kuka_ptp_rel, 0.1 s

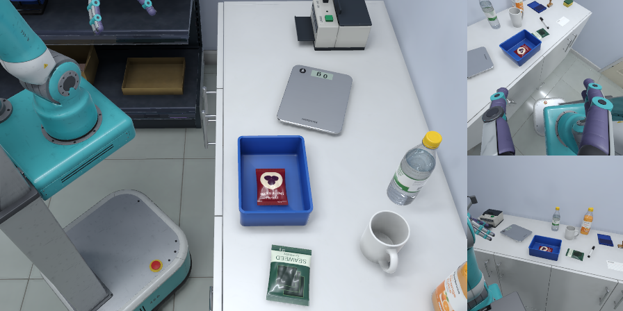R joints -14 -21 119 -90 130 144, 206 -116 335, -15 -72 -68, -99 6 16, 106, tips 0 -63 122, 10 62 123, -10 62 123. Torso joints 571. Camera -166 -785 880, 42 41 -81, 70 -71 0

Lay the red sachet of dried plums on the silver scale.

PTP_REL {A1 4.69, A2 0.54, A3 0.70, A4 3.08, A5 -5.73, A6 1.68}
GRIP(87.5)
SET_thumb({thumb_x 0.0, thumb_y 2.1, thumb_z 0.2})
SET_index({index_x 0.0, index_y -2.1, index_z 0.2})
SET_middle({middle_x 0.0, middle_y -2.1, middle_z 0.2})
